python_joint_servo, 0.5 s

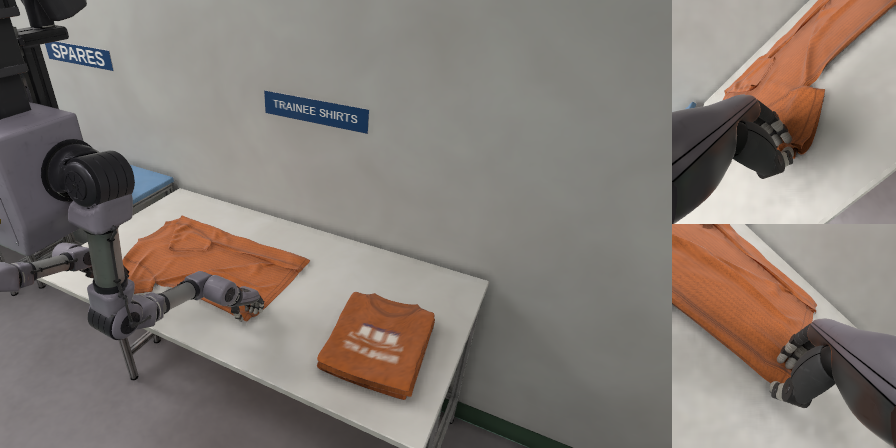R joints -10 -5 84 -3 -34 -4, 411 -231 815, 5 0 -100, 100 5 5, 29, tips 15 26 124, 23 71 126, 5 70 125, -13 69 122, -33 70 109. L joints -24 -2 97 8 -34 -16, 314 237 814, 3 -1 -100, -99 15 -3, 9, tips 16 -41 120, 22 -63 123, 5 -68 124, -12 -66 121, -32 -68 110. Torso joints 643. Base. Camera -500 -1010 1900, 76 38 -53, 46 -89 2
right.servo_j([-0.180, -0.085, 1.465, -0.047, -0.586, -0.063])
right.gripper.move(0.029)
right.move_thumb(0.015, 0.026, 0.124)
right.move_index(0.023, 0.071, 0.126)
right.move_middle(0.005, 0.070, 0.125)
right.move_ring(-0.013, 0.069, 0.122)
right.move_little(-0.033, 0.070, 0.109)
left.servo_j([-0.426, -0.044, 1.686, 0.142, -0.600, -0.275])
left.gripper.move(0.009)
left.move_thumb(0.016, -0.041, 0.120)
left.move_index(0.022, -0.063, 0.123)
left.move_middle(0.005, -0.068, 0.124)
left.move_ring(-0.012, -0.066, 0.121)
left.move_little(-0.032, -0.068, 0.110)
torso.move(0.643)
base.move(0.000, 0.000, 0.000)

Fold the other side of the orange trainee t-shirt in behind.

right.servo_j([-0.185, -0.084, 1.461, -0.046, -0.582, -0.064])
right.gripper.move(0.009)
right.move_thumb(0.016, 0.037, 0.122)
right.move_index(0.022, 0.061, 0.124)
right.move_middle(0.005, 0.066, 0.124)
right.move_ring(-0.012, 0.061, 0.122)
right.move_little(-0.031, 0.063, 0.109)
left.servo_j([-0.426, -0.044, 1.678, 0.143, -0.592, -0.277])
left.gripper.move(0.015)
left.move_thumb(0.015, -0.035, 0.123)
left.move_index(0.022, -0.063, 0.124)
left.move_middle(0.005, -0.067, 0.125)
left.move_ring(-0.012, -0.062, 0.121)
left.move_little(-0.031, -0.062, 0.110)
